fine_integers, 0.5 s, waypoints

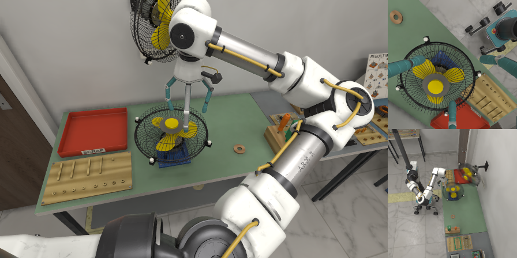R 446 -203 1158, 1 0 -100, -38 92 0, 110, tips 0 -61 200, 53 31 200, -53 31 199. Base. Camera -39 -154 1601, 69 -10 -72, -9 -99 6
44561,-20288,115825,-6085,30717,23,11020,0,-6145,19960,5334,3090,19964,-5313,3079,19935,0,0,0

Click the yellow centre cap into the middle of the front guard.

40746,-21912,119009,-5503,30931,1,11041,0,-6151,19937,5337,3086,19938,-5341,3104,19933,-9,-11,-3
